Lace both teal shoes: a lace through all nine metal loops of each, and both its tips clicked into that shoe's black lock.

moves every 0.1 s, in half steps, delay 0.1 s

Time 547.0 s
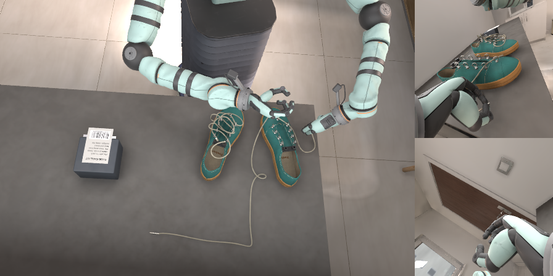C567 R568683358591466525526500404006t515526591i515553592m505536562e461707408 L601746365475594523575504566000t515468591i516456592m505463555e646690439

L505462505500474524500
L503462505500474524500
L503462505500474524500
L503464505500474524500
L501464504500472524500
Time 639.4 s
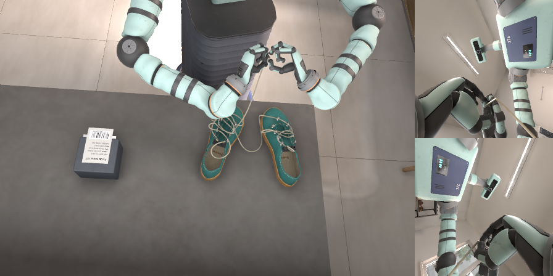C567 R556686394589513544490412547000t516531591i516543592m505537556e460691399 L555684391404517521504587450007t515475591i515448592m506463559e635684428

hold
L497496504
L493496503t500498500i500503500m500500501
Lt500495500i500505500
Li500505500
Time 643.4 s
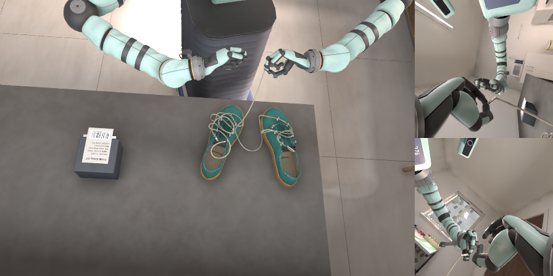C567 R538688387588546509546412495007t515526590i515553591m505537562e427674417 L556694383429554454568570477000t515468590i516457591m505462553e656674444

R502512490517524521500 L501510494499468484500
R502512488519524521500 L501510494499470484500
R504512489519522519500 L499510494501468484500
R504512489519522517500 L499510492502466488500
R502514486522524512500 L499512492505466495500
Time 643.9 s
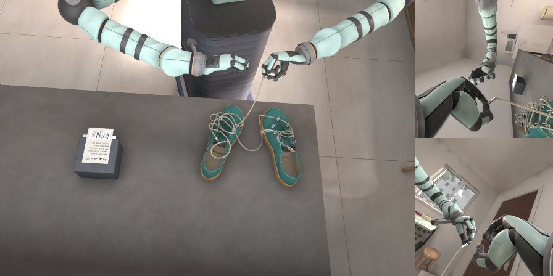C567 R538693383579561500558425468007t515526590i515553591m505537562e425671418 L556698380454562437580560500000t515468590i516457591m505462553e657674444

R502514486523524506500 L501514492506466501500
R502516486524526502500 L502512490507466505500
R504516489524526500500 L500512490509466508500
R502516488524524500500 L500512490509466508500
R502516486524524500500 L499512492507466507500
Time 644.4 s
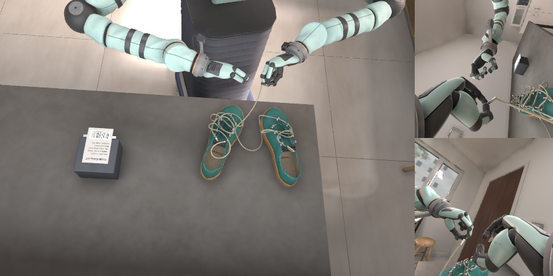C567 R539698379577564498549438439007t515526590i515553591m505537562e426684421 L557703377473567431573562530000t515468590i516457591m505462553e653687444

R503518484524526500500 L501512492507466507500
R503518484524526500500 L502512490507466507500
R502516486525526498500 L500512488509466508500
R502516486527526498500 L500512488509466510500
R502516486526526500500 L500512490507466509500
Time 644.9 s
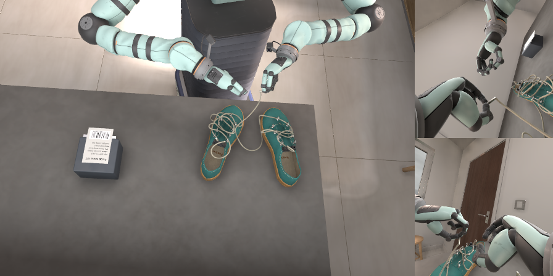C567 R539703374577564495533454418007t515526590i515553591m505537562e429697423 L558707374488571430557563554000t515468590i516457591m505462553e646698443

R502516486524526500500 L500514490507464507500
R504516487524526500500 L500514490509464508500
R504516487524526500500 L500512488509466508500e444540493
R504514487524524500500 L500512488507468507500i501505497
R504514489522522500500 L502510490507470507500t500496498i500503499
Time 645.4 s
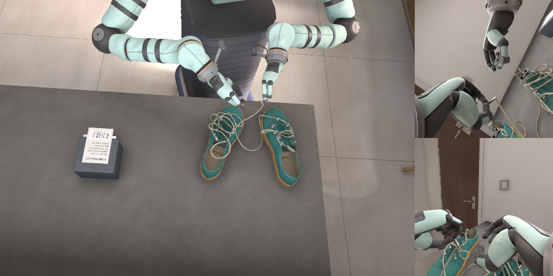C567 R540709369576565493509479403007t515526590i515553591m505537562e438708421 L558712370505576436528560574000t515468590i516457592m505462553e629714442

R511510494514514500500 L501504496506480503500m500500502
R524506502
R534504506
R540504505 Lt501495497i501505497m500500502
R536506504
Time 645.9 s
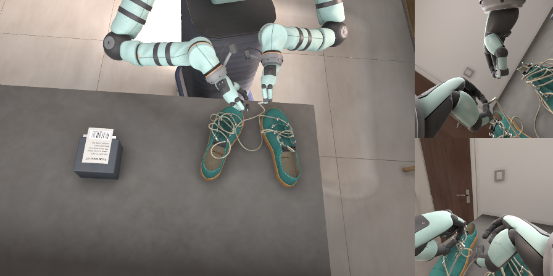C567 R547712369575566493503485401007t515526590i515553591m505537562e447712419 L559713369510578439521559578000t515468590i516457592m505463555e624717442

R528504505 Lt501493496i502506496m500501500
R515500505 L500498502
Lt500492496i500507496m500500498
hold
Lt501495497i497504498
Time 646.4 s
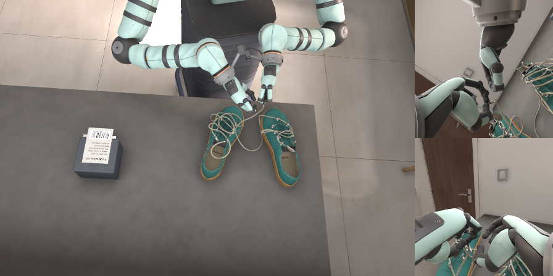C567 R550713369575566493503485401007t515526590i515553591m505537562e450714418 L558713369510578438521559578000t514468590i520459591m505463555e624717442

Lt502496498i497502499
R502496502 Li497503498m500500502
hold
L502496500t502494497
hold
